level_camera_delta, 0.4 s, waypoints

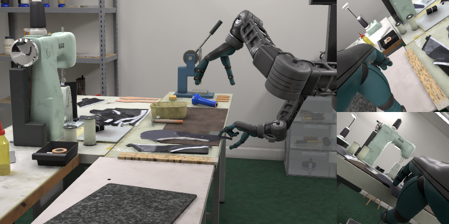R 257 568 2025, -73 67 11, -66 -74 11, 36, tips 15 14 124, 15 86 125, 6 44 75, -10 40 66. L 162 251 1651, 0 100 0, 99 0 -17, 96, tips 15 12 123, 21 -106 124, 4 -106 125, -13 -107 122. Base. Camera 560, 0 21 98, 100 -1 0

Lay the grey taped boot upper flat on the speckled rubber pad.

R496496501500500502496t500505500i500500500m500500500r500500501 L500500500 B500500500
